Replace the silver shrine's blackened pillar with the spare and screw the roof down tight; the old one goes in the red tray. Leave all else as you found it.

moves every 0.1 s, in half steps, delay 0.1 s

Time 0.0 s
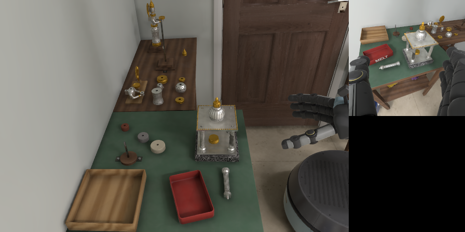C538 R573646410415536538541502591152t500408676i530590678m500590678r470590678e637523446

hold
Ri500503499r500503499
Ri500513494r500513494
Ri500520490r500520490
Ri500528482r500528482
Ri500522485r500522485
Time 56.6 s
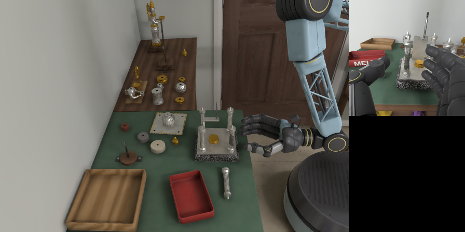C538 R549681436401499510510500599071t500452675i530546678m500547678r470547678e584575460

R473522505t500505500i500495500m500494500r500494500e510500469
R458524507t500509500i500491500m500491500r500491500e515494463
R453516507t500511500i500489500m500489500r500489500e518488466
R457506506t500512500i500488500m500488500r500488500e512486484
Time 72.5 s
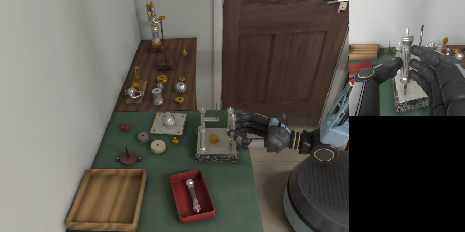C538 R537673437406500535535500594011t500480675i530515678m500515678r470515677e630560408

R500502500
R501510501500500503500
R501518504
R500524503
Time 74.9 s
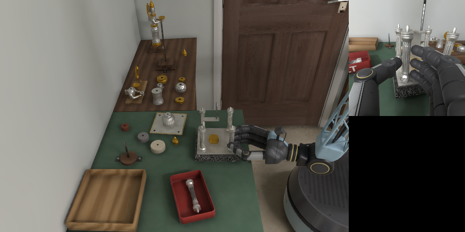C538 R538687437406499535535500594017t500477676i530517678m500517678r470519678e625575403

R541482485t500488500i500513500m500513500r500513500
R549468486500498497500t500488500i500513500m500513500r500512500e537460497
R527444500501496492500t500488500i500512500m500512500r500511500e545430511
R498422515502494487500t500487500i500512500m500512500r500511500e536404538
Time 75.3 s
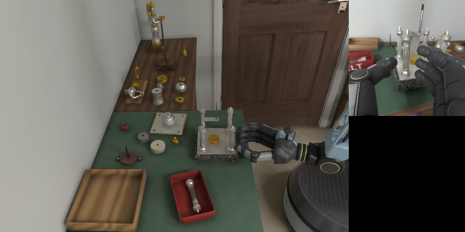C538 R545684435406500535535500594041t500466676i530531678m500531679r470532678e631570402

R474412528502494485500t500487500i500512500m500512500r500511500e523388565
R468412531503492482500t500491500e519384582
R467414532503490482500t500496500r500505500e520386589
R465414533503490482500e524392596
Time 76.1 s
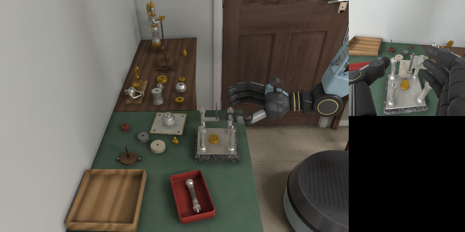C538 R534651445405522524522489597071t500451676i530546678m500546679r470546678e643528433

R440424550503484470500
R430434560505482466500
R427452565504480462500
R425472564504480462500
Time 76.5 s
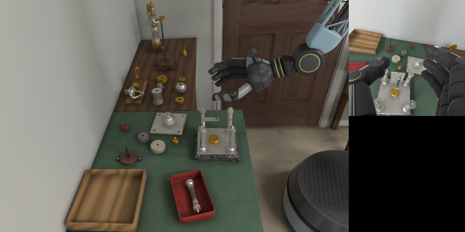C538 R522637455410540515509483598071t500451676i530546678m500546679r470546678e650513456

R431496558504482465500
R437516553503484468500
R445530546505486472500
R452538542503488476500
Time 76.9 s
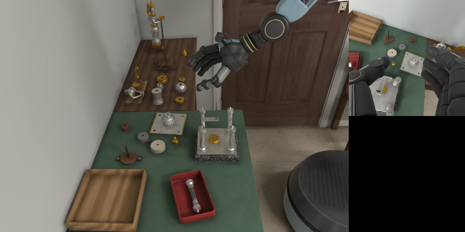C538 R509635467421561506492481598071t500451676i530546678m500546679r470546678e646511467

R457544536501488477500
R457550536503488479500
R452566540504488478500
R449580539503488476500
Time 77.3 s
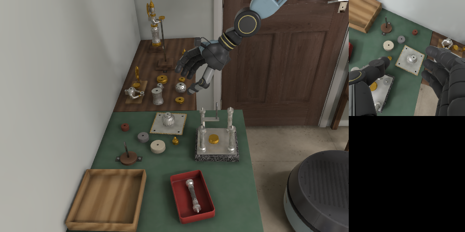C538 R499644475432573501480481596071t500451676i530546678m500546679r470546678e633516475

R449590539502488475500
R452592540501488477500
R455592534503488479500
R460586530503490482500
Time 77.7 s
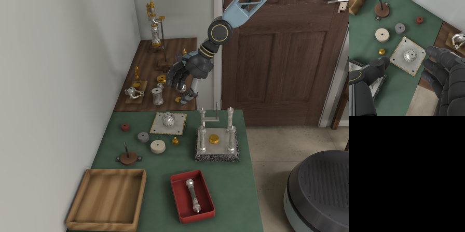C538 R490662483446584498469483594071t500451676i530546678m500546679r470546678e614527482

R469568525501492486500
R481544517501494492500
R491520511502498496500
R499506501
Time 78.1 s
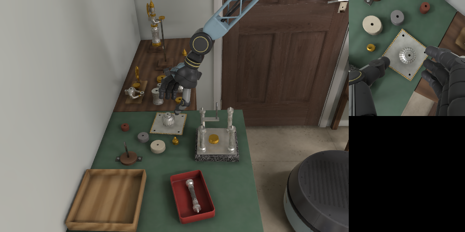C538 R483677488456590495462486591071t500451676i530546678m500546679r470546678e602539486

hold
hold
hold
R496518498
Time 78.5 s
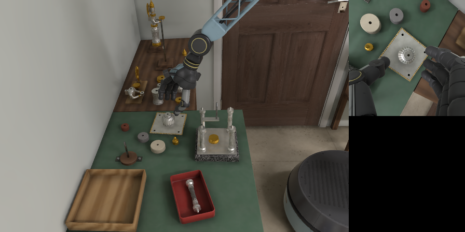C538 R483677488456590496462485591071t500451676i530546678m500546679r470546678e601540486

R492538499
R486562499
R482572500
R482566500
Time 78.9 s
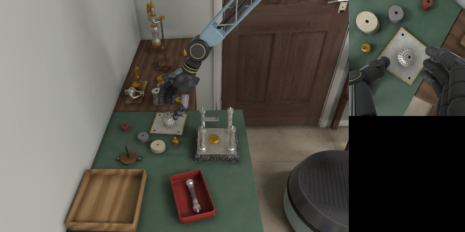C538 R481684488456590496462485591071t500451676i530546678m500546679r470546678e597544486

R482552500
R486538499
R489528499
R492514499
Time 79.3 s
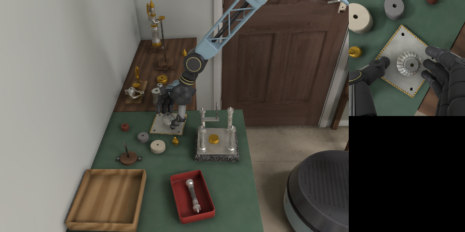C538 R478696488457590496462485591071t500451676i530546678m500546679r470546678e591553486

hold
R500504500500500500500
hold
Rt500502500i500498500m500498500r500498500
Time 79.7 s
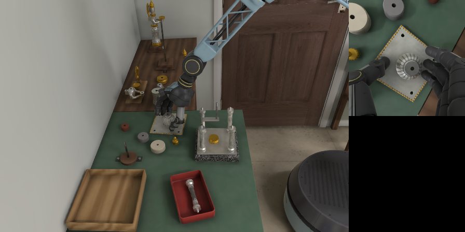C538 R476697488457590496462486591071t500452676i530546678m500546679r470546678e590554487

Rt500505500i500495500m500494500r500495500
Rt500509500i500491500m500491500r500491500
Rt500512500i500489500m500489500r500489500
Rt500512500i500488500m500500499r500488500
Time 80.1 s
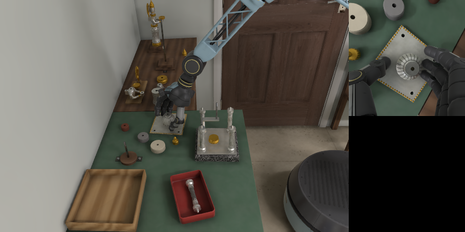C538 R476697488457590495462486591064t500455676i530542678m500543679r470542678e589554487

Rt500512500i500488500r500488500
Rt500508500i500488500r500487500
Rt500499500i500494500m500502500r500488500
Ri500495499r500499499
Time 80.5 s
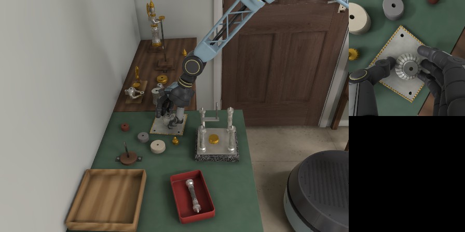C538 R476697488456590496462485591054t500464676i530530678m500541678r470534679e590554486

Rt500515496i500495498m500493499r500493497
Rt500530490i500489496m500486498r500488496
Rt500538485i500485495m500481497r500481495
Rm500483497r500479495
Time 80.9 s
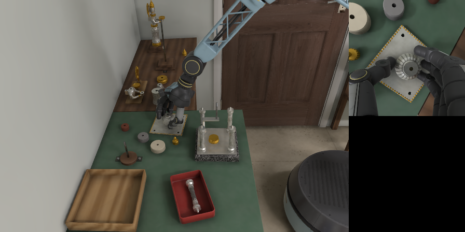C538 R476697488456590496461485591050t500466676i530521677m500540678r470533678e590554486

R501498501m500480496r500477494
R500494503t500532487
R500488503
R501478501m500479495r500476493
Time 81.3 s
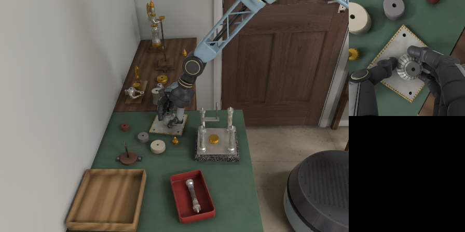C538 R476697488456590497462485591048t500469675i530509673m500541678r470534678e590554485

R501466499
R501456499
R503440500
R506426500
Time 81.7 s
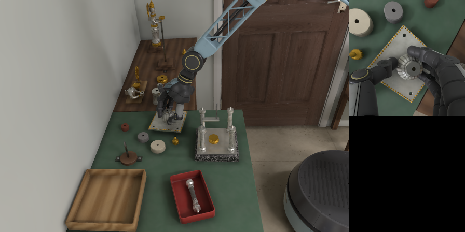C538 R476693488456590496462486591048t500470675i530509673m500542678r470534678e592551486

R512410495500498500500
R519402491500496500500
R528398483500496500500
R537400478500496500500
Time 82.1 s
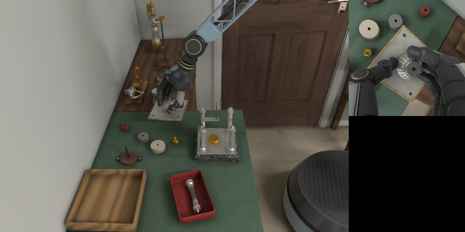C538 R479675487456590495461486591048t500470675i530509673m500542678r470534678e600541485

R547406472500496500500
R553412466500494500500
R560420460
R565428456500496497500
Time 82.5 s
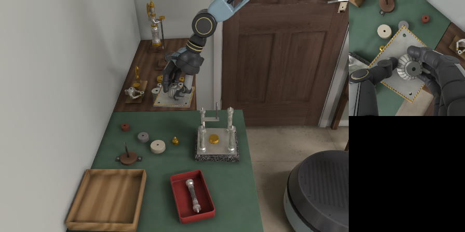C538 R487656482456589494458486589048t500470675i530509673m500542678r470534678e613528483

R571440450500496497500
R571448450501496499500
R562458456500496500500
R547468466
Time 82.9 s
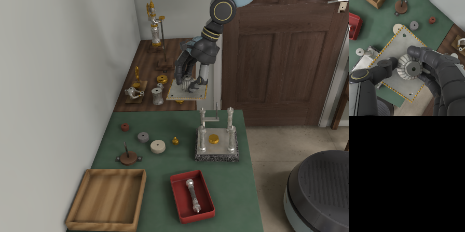C538 R501644472456590492455486588048t500470675i530509673m500542678r470534678e628518479

R525484483
hold
hold
hold
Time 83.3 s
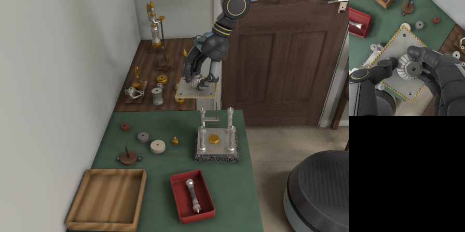C538 R507640467456590492454486588048t500470675i530509673m500542678r470534678e635514478

R513496488501498499500
R526496472503496500500
R544494450503496503500
R556494440503496503500
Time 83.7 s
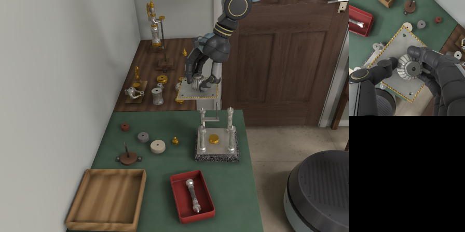C538 R510640465457590492453485587048t500470675i530509673m500542678r470534678e636514477

R562498431504496502500
R558504435504496502500
R539514457504498502500
R518520481
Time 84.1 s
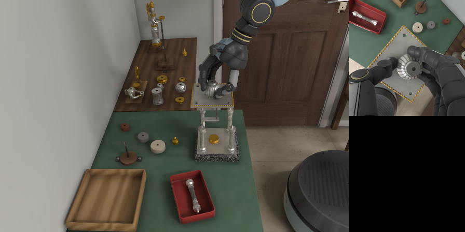C538 R521640452455589493451482585048t500470675i530509673m500542678r470534678e645511472

R504518496
R500506500t500530488m500477495r500475493
hold
hold
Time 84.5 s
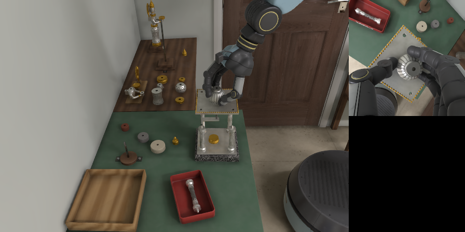C538 R523643449455589494451481585048t500470675i530509673m500542678r470534678e645511469

hold
hold
R503498500
R501500501
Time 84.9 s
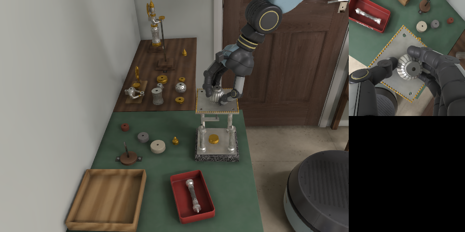C538 R523643449455589494451481585048t500470675i530509673m500542678r470534678e646511469

R500502500
R500504500
R500504500
R501504501
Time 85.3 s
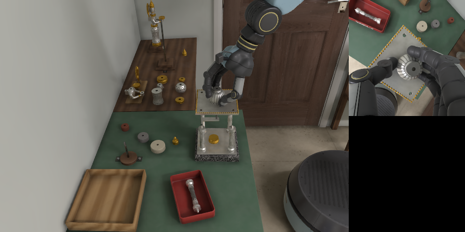C538 R523644449455589494451481585048t500470675i530509673m500542678r470534678e645511469

R501504501
R503508500
R501510499
R500510500
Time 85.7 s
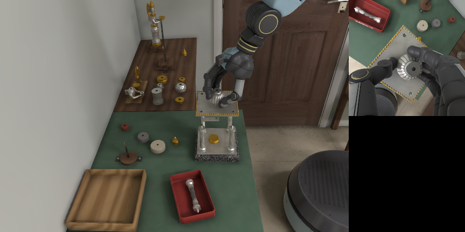C538 R523646449455589494451481585048t500470675i530509673m500542678r470534678e644512469

R500508500
R501510501
R501514499
R500512500
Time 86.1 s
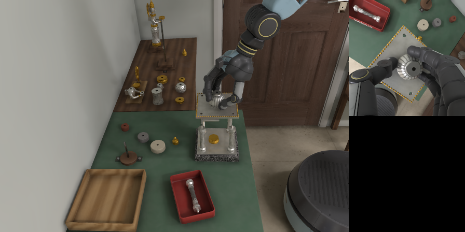C538 R523648449455589494451481585048t500470675i530509673m500542678r470534678e643512468

R500508500
R500510500
R500510500
R500496500
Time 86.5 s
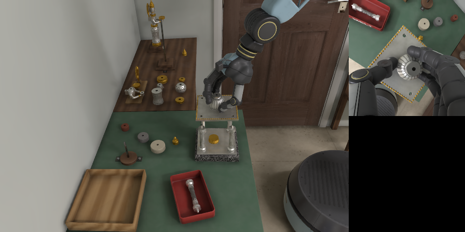C538 R523651449455589494451481585048t500470675i530509673m500542678r470534678e641513468

hold
hold
R501496499
hold
hold
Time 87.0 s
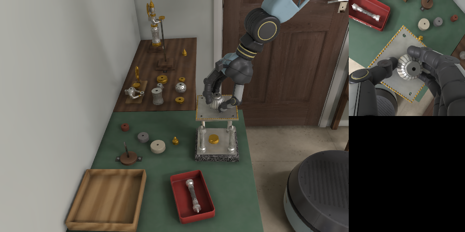C538 R523650449455589494451481585048t500470675i530509673m500542678r470534678e641513468

hold
R500500500499498501500
R501504501
R501508501500498503500t500529489m500477494
R501510499
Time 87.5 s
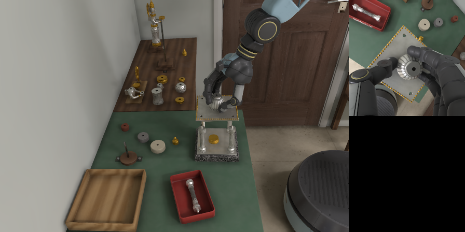C538 R523651449454589493450481585048t500470675i530509673m500542678r470534679e641513469

R501508499
R500508500
R500510500
R500510500
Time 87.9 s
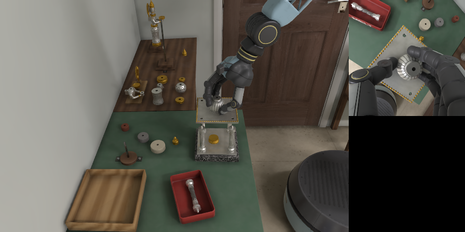C538 R523653449454588493450481584048t500470675i530509673m500541678r470534678e640514468

R500512500
R501512499
R501510499
R500508500
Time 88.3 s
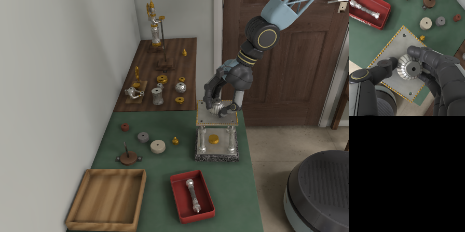C538 R523656449454588493450481584048t500470675i530509673m500541678r470534678e638515468

R500510500
R500510500
R501508499
R501508499
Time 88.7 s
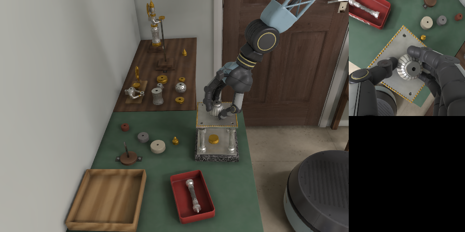C538 R523658449454588493450481584048t500470675i530509673m500541678r470534678e637516468

R500506500
R500506500
R500506500
R501504499
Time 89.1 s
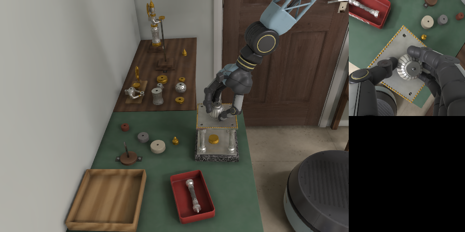C538 R523660449454588493450481585048t500470675i530509673m500541678r470534678e636516467

R500504500
R500502500
R500502500
hold
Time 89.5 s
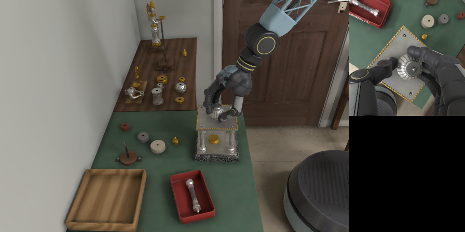C538 R523661449454588493450481585048t500470675i530509673m500541678r470534678e635517467

hold
Rt500526491m500479495r500477494
Rt500512497m500490498r500489498
Rt500500499m500500501r500500501
R501494499t500499500i500501500m500501500r500501500
Rm500501500
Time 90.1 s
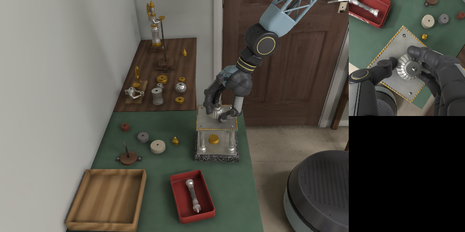C538 R523662449454588493450481585050t500469676i530509673m500542678r470535679e635517467

R500492500i500502500r500500499
R500492500t500499500i500503500m500502500r500500499
R500486500t500494500i500509502m500506500r500504499
R501472501t500488500i500519504m500509500r500507499
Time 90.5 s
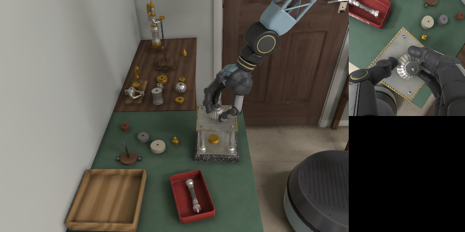C538 R523660449454588493450481584052t500467676i530510673m500543678r470538679e636516467

R501456501t500486500i500526504m500511500r500511499
R507436502t500488500i500527503m500510500
R510424502i500520502m500506500r500504500
R513426502m500502500r500499500
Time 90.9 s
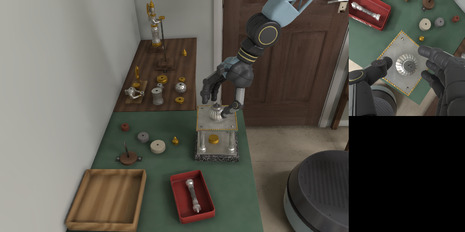C538 R524652449454588493450481584075t500455676i530535677m500554678r470547678e641513469

R510442502m500499499
R504468502i500502500m500498500
R501488501m500497500
Rm500497500
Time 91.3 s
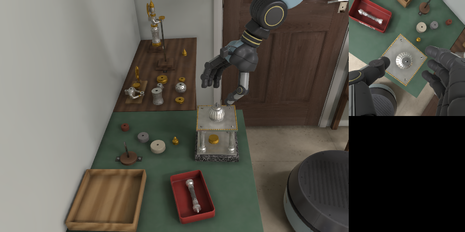C538 R526640449454588493450481584080t500452676i530546678m500555678r470547678e649509471

Rm500497500
Ri500501500r500501500
Rt500493503i500511501m500504502r500510501
Rt500479505i500532501m500517503r500532501
Rt500465503i500553495m500530502r500553495
